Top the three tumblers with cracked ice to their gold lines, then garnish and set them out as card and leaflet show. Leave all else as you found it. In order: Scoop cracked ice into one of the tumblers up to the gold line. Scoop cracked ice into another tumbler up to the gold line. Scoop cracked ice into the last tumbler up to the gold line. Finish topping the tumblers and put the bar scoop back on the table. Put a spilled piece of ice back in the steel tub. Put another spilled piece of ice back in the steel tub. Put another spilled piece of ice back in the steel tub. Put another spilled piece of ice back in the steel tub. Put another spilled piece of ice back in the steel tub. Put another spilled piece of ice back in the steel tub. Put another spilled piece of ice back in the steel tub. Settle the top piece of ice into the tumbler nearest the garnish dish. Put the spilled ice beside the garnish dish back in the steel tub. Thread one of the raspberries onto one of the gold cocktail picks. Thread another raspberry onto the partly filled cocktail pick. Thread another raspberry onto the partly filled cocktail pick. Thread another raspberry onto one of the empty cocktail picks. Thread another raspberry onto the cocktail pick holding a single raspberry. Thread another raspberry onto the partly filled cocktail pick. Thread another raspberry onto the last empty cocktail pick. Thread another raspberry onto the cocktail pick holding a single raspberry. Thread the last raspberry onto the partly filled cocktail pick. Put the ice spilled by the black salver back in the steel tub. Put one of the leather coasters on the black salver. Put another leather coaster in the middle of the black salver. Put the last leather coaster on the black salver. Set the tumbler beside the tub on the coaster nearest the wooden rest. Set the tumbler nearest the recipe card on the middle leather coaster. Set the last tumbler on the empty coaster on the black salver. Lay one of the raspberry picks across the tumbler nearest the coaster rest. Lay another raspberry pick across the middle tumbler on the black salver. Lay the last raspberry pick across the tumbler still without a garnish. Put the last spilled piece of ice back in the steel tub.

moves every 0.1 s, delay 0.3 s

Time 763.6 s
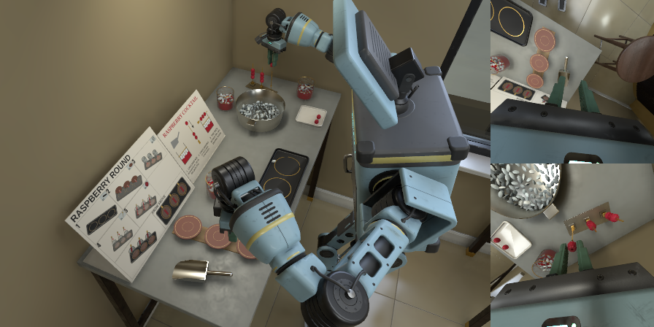C547 R532735625500600499431501572018e597693584 L494700373500600500486500401028e542665316

hold
R501503500
R502507500
R502510500
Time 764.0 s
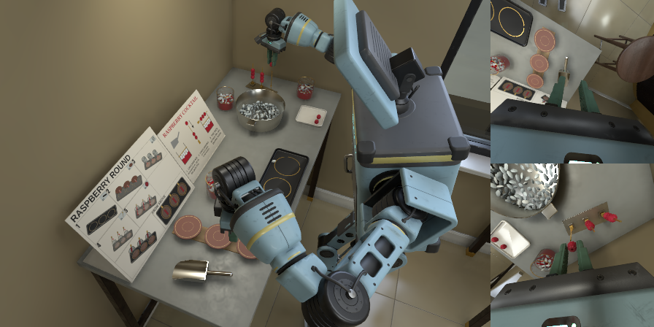C547 R532735626500600500430500571018e595694584 L494700373500600500486500401028e542665316

R502512499
R502511499
R501509500
R501509500
